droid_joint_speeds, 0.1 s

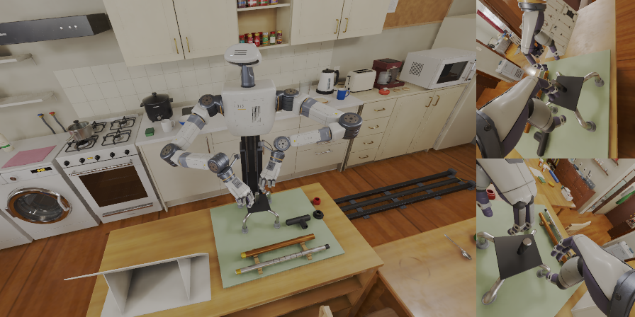R joints 56 35 -61 105 61 -66 9, 541 -52 183, -2 3 -100, 63 78 2, 36, tips 15 22 125, 24 73 125, 7 72 125, -10 41 64, -22 39 59. L joints 81 45 -97 129 45 -60 58, 442 61 179, 0 0 -100, -80 60 0, 42, tips 15 -18 124, 24 -75 126, 7 -76 125, -10 -41 63, -22 -39 59. Torso joints 820. Base. Camera 1212 -19 927, -80 -5 -59, -1 100 -8

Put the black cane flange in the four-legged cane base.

[-0.15, 0.28, 0.30, 0.26, 0.17, 0.09, 0.49, 0.59, 0.000, 0.000, 0.000, 0.000, 0.000, 0.000, 0.000, 0.000, 0.000, 0.000, 0.000, 0.000, 0.000, 0.000, 0.000, 0.00, 0.64, -0.04, -0.08, 0.31, 0.49, -0.77, 0.52, 0.000, 0.000, 0.000, 0.000, 0.000, 0.000, 0.000, 0.000, 0.000, 0.000, 0.000, 0.000, 0.000, 0.000, 0.000, 0.002, 0.000, 0.000, 0.00]
